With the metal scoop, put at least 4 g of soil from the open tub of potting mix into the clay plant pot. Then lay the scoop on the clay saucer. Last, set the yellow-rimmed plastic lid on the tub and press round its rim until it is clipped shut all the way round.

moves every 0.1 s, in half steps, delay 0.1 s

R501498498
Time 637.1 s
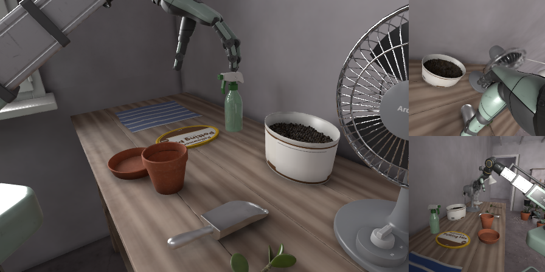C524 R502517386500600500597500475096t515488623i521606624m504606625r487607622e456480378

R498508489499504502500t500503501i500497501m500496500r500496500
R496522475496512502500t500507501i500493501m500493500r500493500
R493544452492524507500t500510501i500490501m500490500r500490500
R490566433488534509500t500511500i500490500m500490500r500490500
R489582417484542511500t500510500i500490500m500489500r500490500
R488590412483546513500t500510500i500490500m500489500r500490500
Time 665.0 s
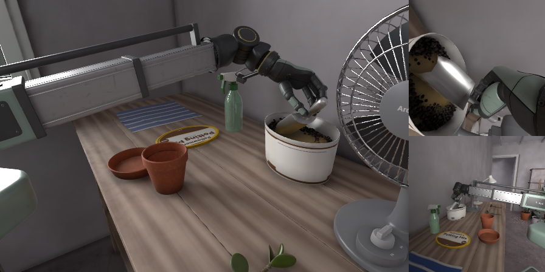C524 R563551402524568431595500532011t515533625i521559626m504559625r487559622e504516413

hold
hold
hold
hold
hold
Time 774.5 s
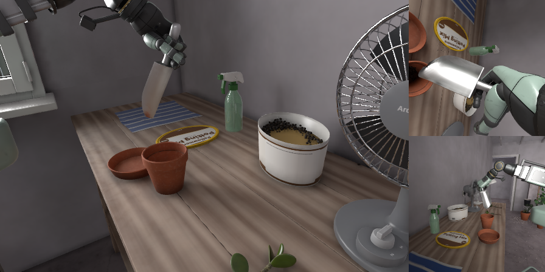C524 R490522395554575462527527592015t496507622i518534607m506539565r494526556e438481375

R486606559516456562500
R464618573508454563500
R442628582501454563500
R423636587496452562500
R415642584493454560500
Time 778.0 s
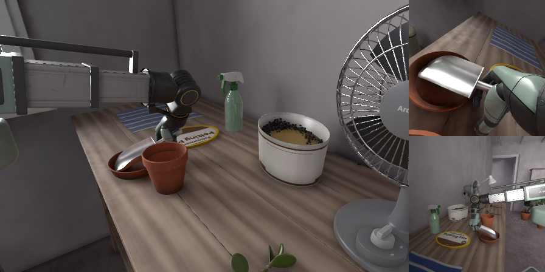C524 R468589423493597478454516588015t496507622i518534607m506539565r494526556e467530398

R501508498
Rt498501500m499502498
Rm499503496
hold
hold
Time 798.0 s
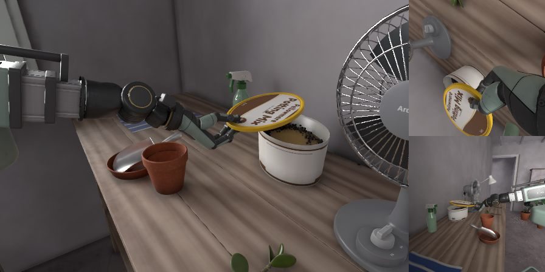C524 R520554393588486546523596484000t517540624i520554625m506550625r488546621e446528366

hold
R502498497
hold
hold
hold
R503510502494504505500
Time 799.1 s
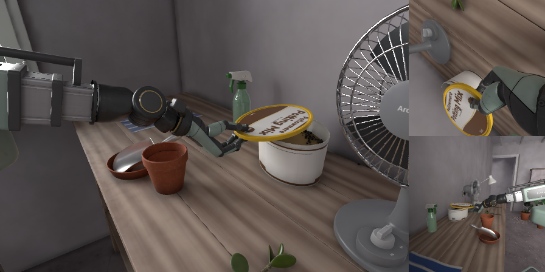C524 R522559393590494543517596478000t516540624i520554625m506550625r488546621e449529369

hold
R501506498
Ri497476487
hold
hold
Rt499521491i498488494m499493496r501498499
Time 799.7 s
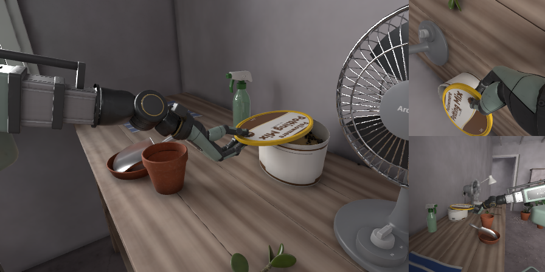C524 R522561393590495543516596477000t517540624i522554625m506550625r488546621e449531370

Rt500499500i500499500m500499500r500499500
Ri501500500m500501500r500501500
Ri501500500
Rt500501500i500501500m500501500r500502500
Rt499500500m500501500r500502500
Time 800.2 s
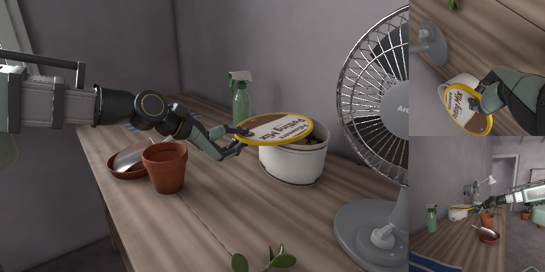C524 R522561393590495543516596477001t517537624i522555626m506552625r488547621e449531370

Rt499496499i500505499m501506499r500505500
Rt498491499i500509499m500510500r500508500
Rt498488499i499512499m499513500r500518501
Rt499491500i499509500m498511500r500513500
Ri500504501r500510500
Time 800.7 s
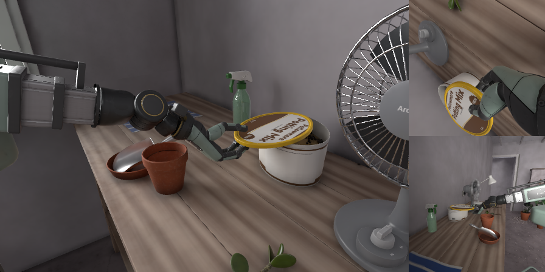C524 R522561393590495543516596477023t515528624i521566625m506564625r488561622e449531370

Rt500499501i500501501r500506500
hold
hold
R499500504500508500500
R497500510499518502500m499500501
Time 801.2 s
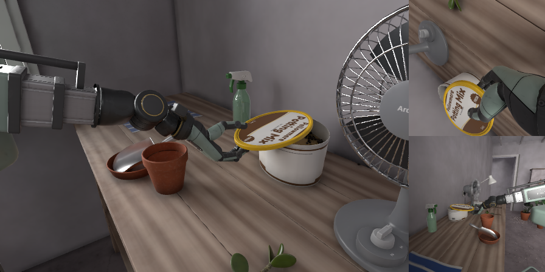C524 R522561393590495542516596477029t515525625i521569626m505569625r488569622e449531370

R496502522500532503500
R496500529500544503500
R495500534502552501500
R495500536500556500500
R498500536500556500500
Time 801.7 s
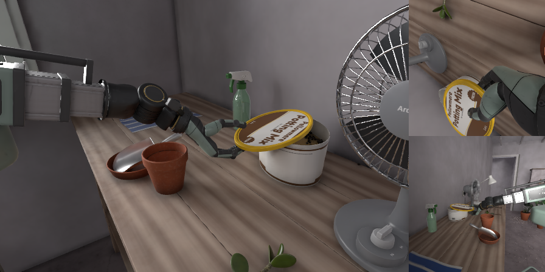C524 R521562397597496523510596474028t515525625i521569626m504569626r488569622e449531382

R501500538500556500500
R508498540500556500500
R513498540500556500500
R519498541502556501500
R524498542503556500500
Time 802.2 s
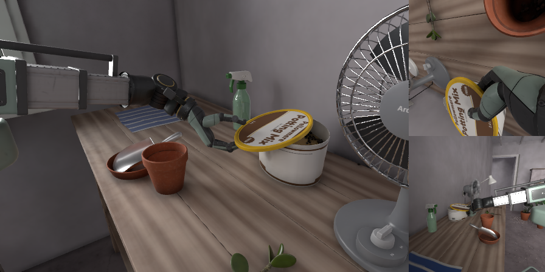C524 R522562403599496484499596472028t515525625i521569626m504569626r488569622e455532406

R528496543503556500500
R531496543500554500500
R527496535500548500500
R523498527500538500500
R514498515500524500500
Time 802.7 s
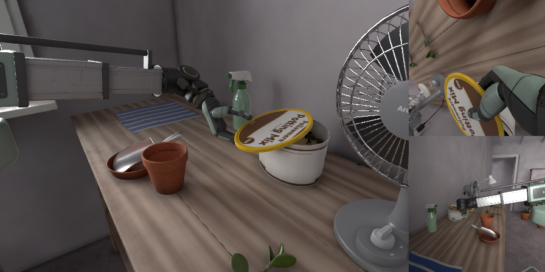C524 R527562411584496446488596475028t515525625i521569626m504569626r488569622e473533432

hold
hold
R501498498
hold
hold
Rt500504500i500495500m500495500r500496500
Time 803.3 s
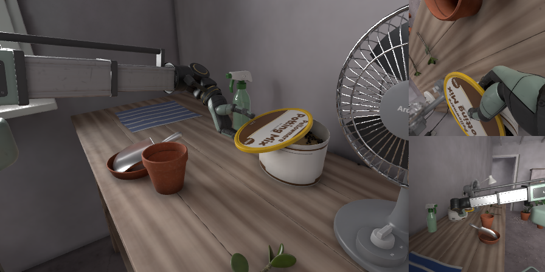C524 R528562412580496440487596476028t515525625i521569626m504569626r488569622e476533434

Rt500506500i500494500m500494500r500495500
Ri500494500m500494500r500495500
Rt500505500i500494500m500494500r500495500
Rt500505500i500494500m500494500r500495500
Rt500505500i500493500m500494500r500495500
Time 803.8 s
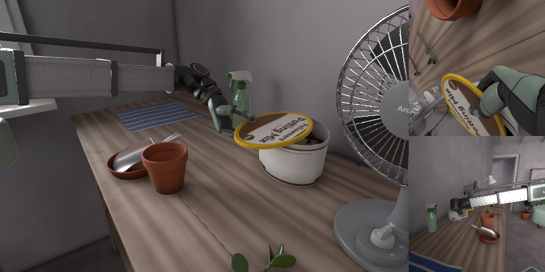C524 R528562412580496440487596476013t515532625i521561626m504560626r488562622e476533434

Rt500505500i500493500m500494500r500495500
Rt500505500i500493500m500494500r500495500
Rt500505499m500495499r500495500
Rt501515494i499490495m501496497r500493500
Rt503530485i498481490m501493495r500492500
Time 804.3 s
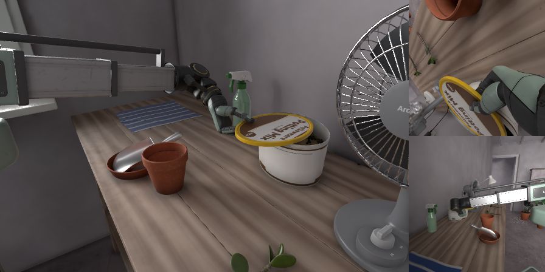C524 R528562412580496440487596476001t515537625i521554627m504551625r487554622e476533434

Rt505540476i498475486m501490494
Rt505537478
Ri497473486
Rt504536479
hold
hold
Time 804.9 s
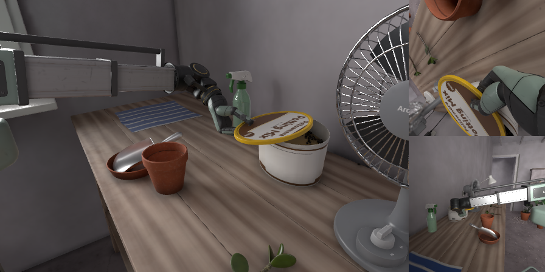C524 R528562412580496440487596476000t517541623i521554626m505551624r487548622e476533434

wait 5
R500500497
Rt503536479r500498499
hold
Ri498472485r500499500
Rr501495497
hold
hold
R502484497
R501470496500496500500
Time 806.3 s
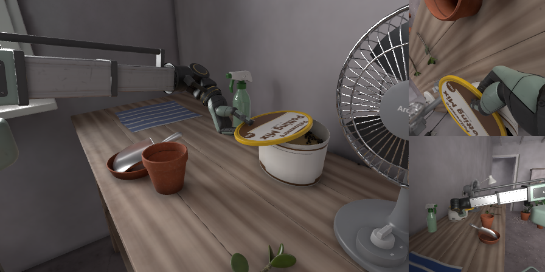C524 R528562412580496440487596476000t516541623i520554626m505550624r487546621e476533434

R502462487502482501500
R502466477500466503500
R503476470500452503500
R503484465500446503500
R503490465500444503500
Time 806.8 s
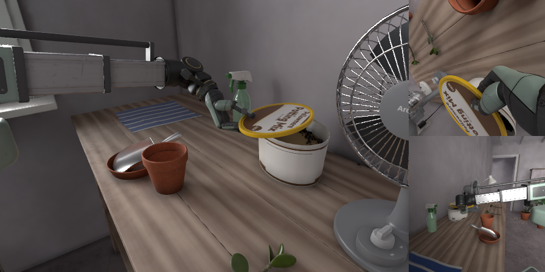C524 R529556409589498455490596475000t516541623i520554626m505550624r487546621e471528427

R505492466500444503500
R505494466500446503500
R506494465502446504500t502535480i498472485
R506494465502446504500
R507494463502444504500
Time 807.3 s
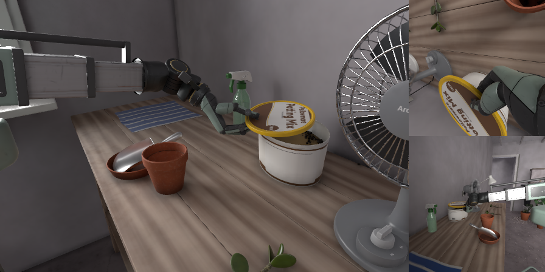C524 R530555404600500492497596473000t516541623i521554626m505550624r487546621e462525406

R507494463502444504500
R508494466500446503500
R507492470502454501500
R506494475500464500500
R505496484500478500500
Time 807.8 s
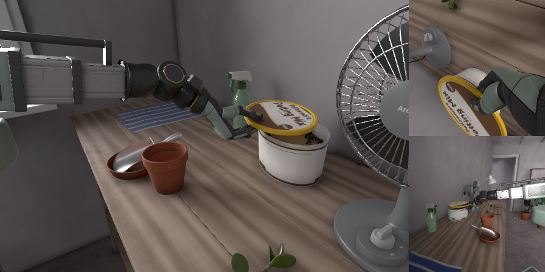C524 R532554400596502528505596474000t516540623i521554626m505550624r487546621e459523385

R502498491500488500500
R502498497
hold
hold
hold
R499514502501506496500
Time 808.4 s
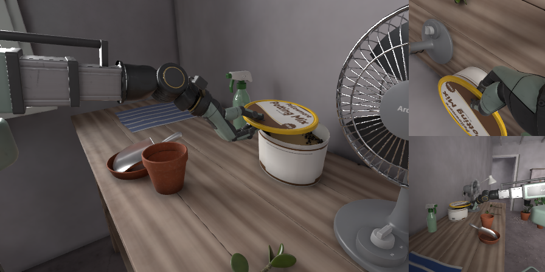C524 R532554399594502535507596475000t516540623i521554626m505550624r487546621e460522379

R498530503503512492500
R496538505502512491500
R498534503503508492500
R499528502
R500522500501502498500
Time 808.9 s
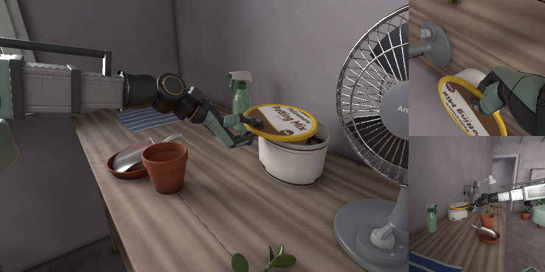C524 R532559399595498530510596475000t516540623i521554626m505550624r487546621e459528382

hold
hold
hold
hold
Rt500519492i499485494m500495498r501498499
Rt500501500i500499500m500499500r500499500
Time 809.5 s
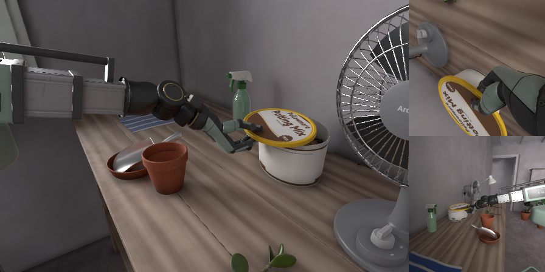C524 R531562399596497529510596475000t516540623i521554626m505550624r487546621e458531383

Rt500499500i499501500m500501500r500501500
Ri499501500
Rt500501499i500501499m500501499r500502500
Rt500500499m500501499r500502500
Rt500496499i500505499m500506500r500505500
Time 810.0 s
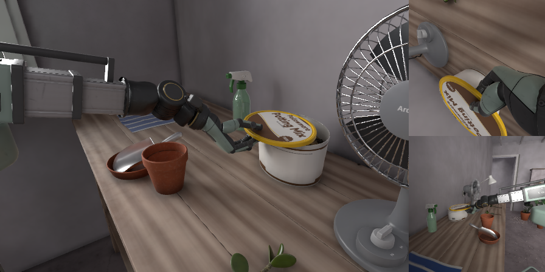C524 R531562399596497529510596475001t517538624i521556626m505552624r487548621e459531383

Rt499491500i499509499m500510501r500512501
Rt499488501i499512500m500513502r500514500
Rt499492501i500507500r501510500
Rr501509500
hold
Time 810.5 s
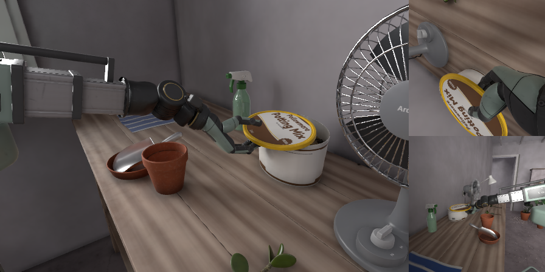C524 R531562399596497529510596475025t516527624i521568625m505565625r487562621e459531383

hold
hold
hold
R501500496502502507500
R501500496505504514500
R501500496507508525500
